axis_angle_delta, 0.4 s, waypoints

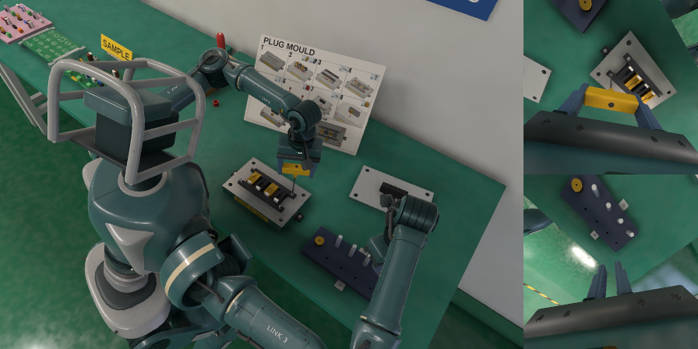R 380 -401 183, -1 0 -100, 97 -24 -1, 16. L 405 -65 150, 0 1 -100, -74 67 0, 75. Base. Camera -48 -517 944, 37 49 -79, 82 -57 2

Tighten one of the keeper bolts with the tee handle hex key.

right position: 0.1 0.0 -0.1; rotation: 0.42 0.91 -0.04 0.1
left position: 0.2 -0.1 -1.4; rotation: -0.07 0.00 -1.00 11.2; gripper: 6.6
base: 0.0 0.0 0.0
